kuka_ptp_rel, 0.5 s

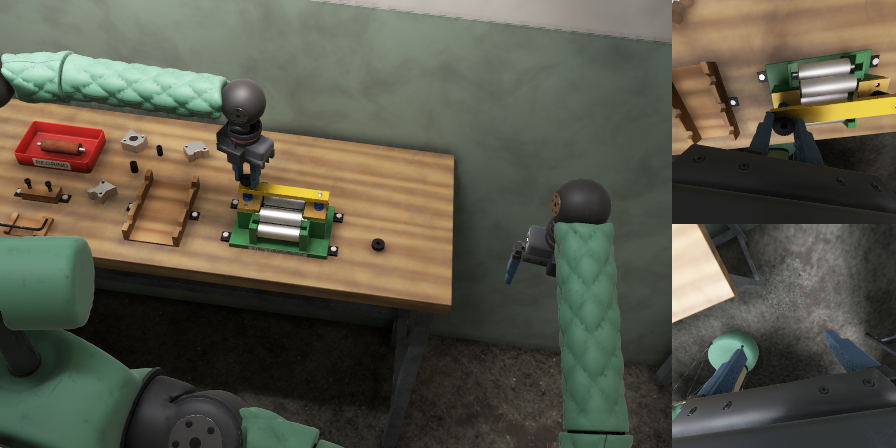R joints -59 85 85 108 96 -116 14, 510 -714 235, 0 0 -100, 0 -100 0, 110. L joints 103 21 -92 105 102 -90 70, 677 -97 150, 0 0 -100, -23 -97 0, 29. Torso joints 548. Base. Camera -305 -482 1228, 64 12 -76, 25 -97 6

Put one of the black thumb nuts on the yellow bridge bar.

R: PTP_REL {A1 -0.08, A2 -0.09, A3 -0.10, A4 0.07, A5 -0.07, A6 0.17, A7 -0.03}
L: PTP_REL {A1 -3.27, A2 -0.02, A3 3.55, A4 0.04, A5 -2.29, A6 -2.94, A7 -57.66}
L: GRIP(19.2)
SET_torso({t1 1.8})
